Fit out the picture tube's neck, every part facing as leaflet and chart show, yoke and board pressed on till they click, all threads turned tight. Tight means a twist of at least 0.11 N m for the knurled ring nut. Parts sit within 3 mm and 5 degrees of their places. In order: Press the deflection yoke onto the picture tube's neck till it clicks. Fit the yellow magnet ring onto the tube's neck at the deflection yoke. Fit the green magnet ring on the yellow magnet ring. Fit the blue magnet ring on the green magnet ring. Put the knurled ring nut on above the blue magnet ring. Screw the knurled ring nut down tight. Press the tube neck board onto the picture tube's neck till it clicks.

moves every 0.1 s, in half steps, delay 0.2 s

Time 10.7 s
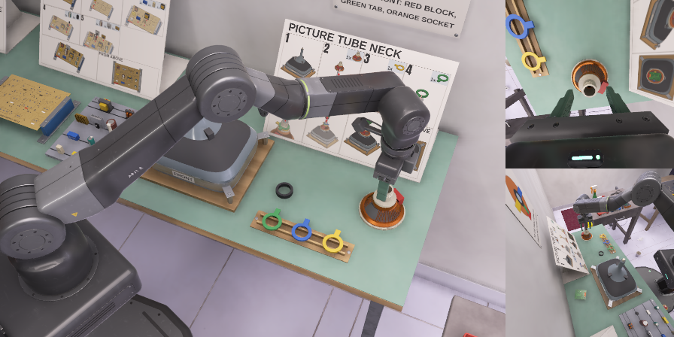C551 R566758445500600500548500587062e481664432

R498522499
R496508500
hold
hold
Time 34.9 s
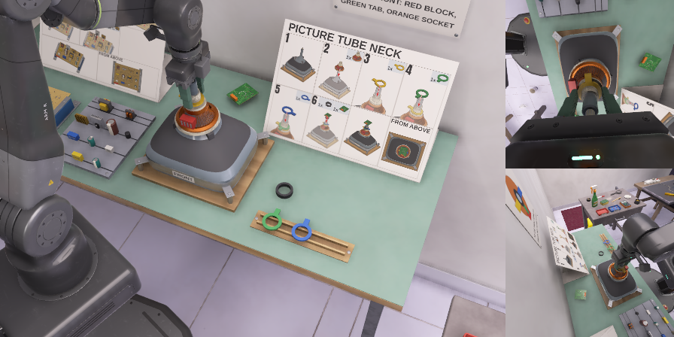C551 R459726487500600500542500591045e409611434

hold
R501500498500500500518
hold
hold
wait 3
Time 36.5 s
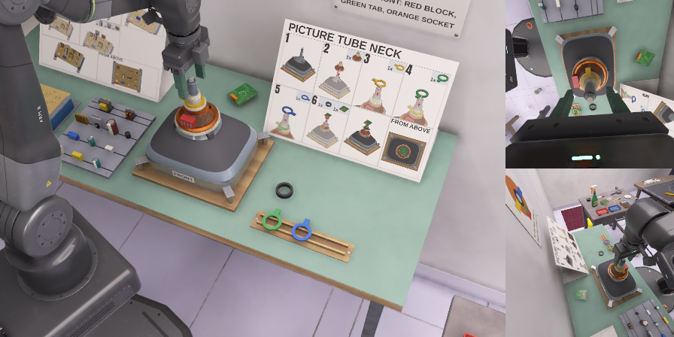C551 R460712486500600500550500587063e405608426

R538486453500522500500
R548516439500528500500
R555538431500536500500
R562554425500542500500
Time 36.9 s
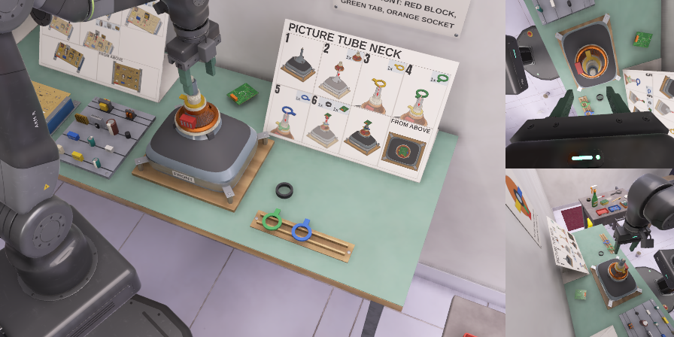C551 R467708477500600500565500576063e406607422

R562562424500546500500
R560570425498548499500
R558574428498548499500
R555582431498548499500
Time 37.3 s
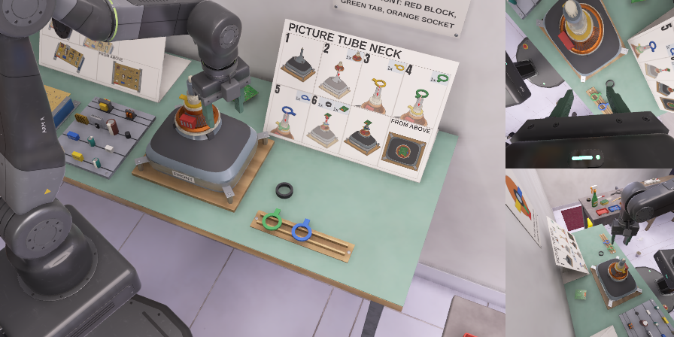C551 R481721461499600500587500550063e416609423

R551588436499548497500
R545592440501544498500
R541596445501542498500
R538598453498538499500
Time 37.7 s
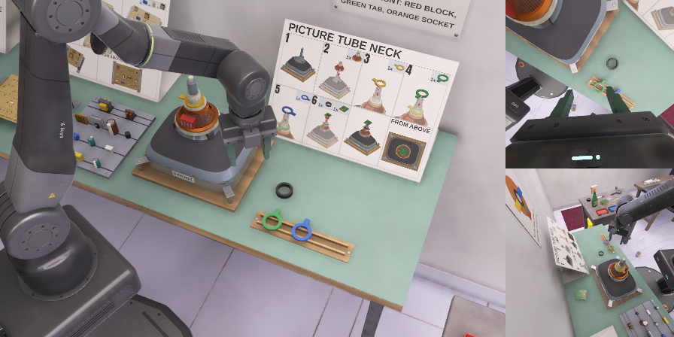C551 R492740447499600501599501517063e432615426

R533594461498532499500
R523582468499524497500
R516568476501516498500
R510548485
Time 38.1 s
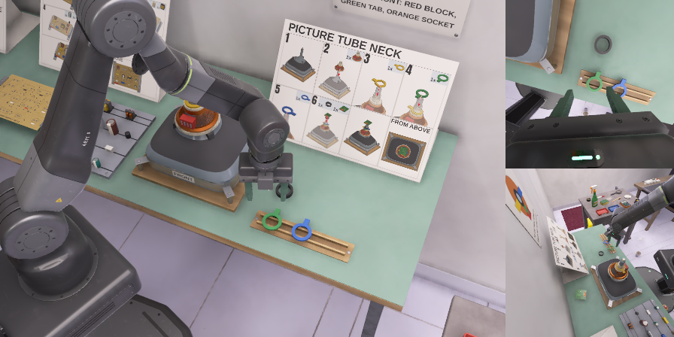C551 R500761438499600500600501492063e448626429

R506530491
R501514496
hold
hold
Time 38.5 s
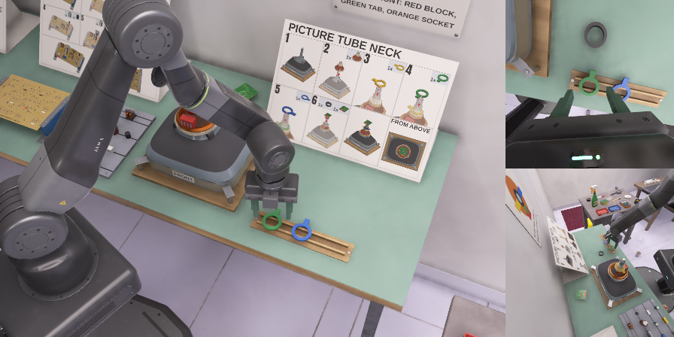C551 R502769436500600501599501489063e454631430

hold
R498498499
hold
R497498501
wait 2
R496498499
hold
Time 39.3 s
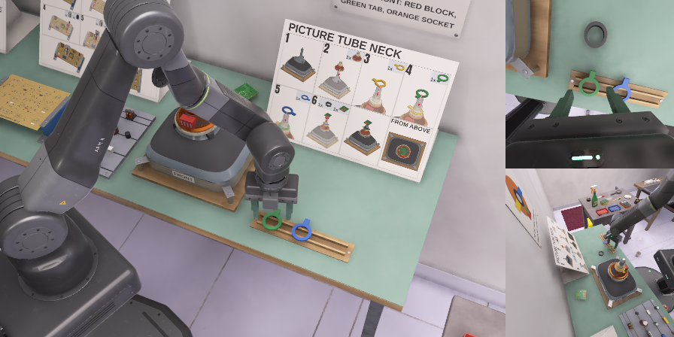C551 R502769436500600500599500489063e454631431

R498500499
R498514499498502499500
R496528499
R496530500
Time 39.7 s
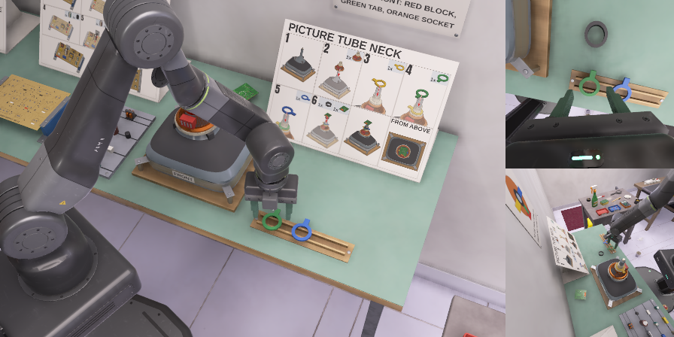C551 R502770436500600500599500489063e455631431

R498524499
R498512499
hold
hold
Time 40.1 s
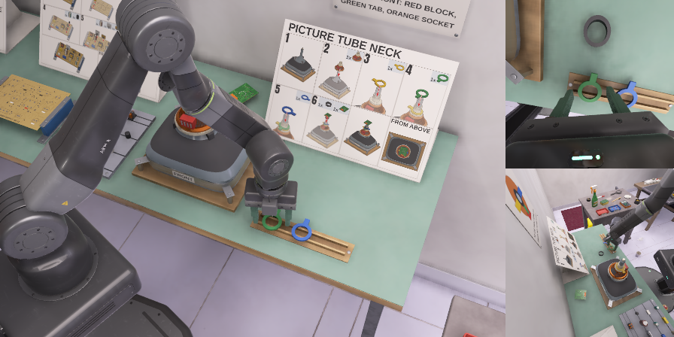C551 R501775436500600500599500488063e458635433

R498498499500500500460
R498500499500500500460
R498500499500500500460
hold
R497498501501500498460
